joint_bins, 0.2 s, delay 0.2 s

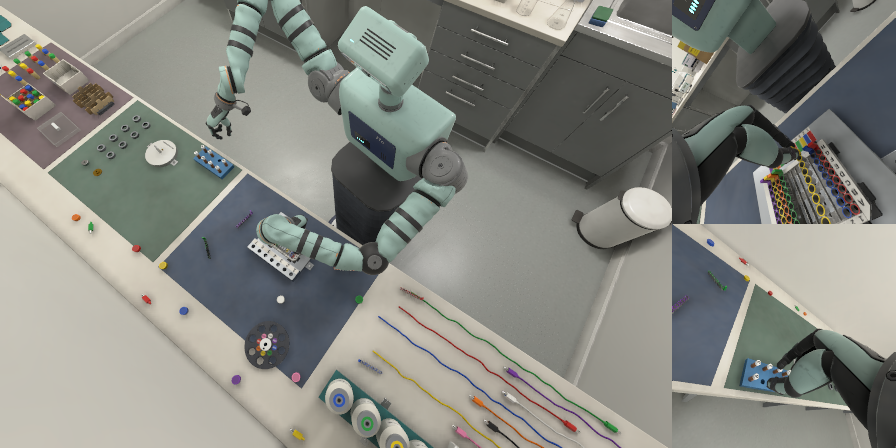R joints 24 134 -27 132 92 -42 80, 398 -403 192, 0 0 -100, 96 -29 0, 8, tips 12 24 105, 13 53 105, 5 36 63. L joints 73 20 -52 78 142 -132 -46, 426 -5 57, 11 2 -99, 96 27 11, 0, tips 14 -31 105, 14 -44 106, 6 -37 56. Torso joints 238. Base. Camera 575 355 1012, -25 -29 -92, -72 69 -2

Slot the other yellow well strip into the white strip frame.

128 128 128 128 128 128 128 25 128 128 128 128 128 128 128 128 128 125 129 129 136 116 131 129 0 128 128 128 128 128 128 128 128 128 128 128 128 128
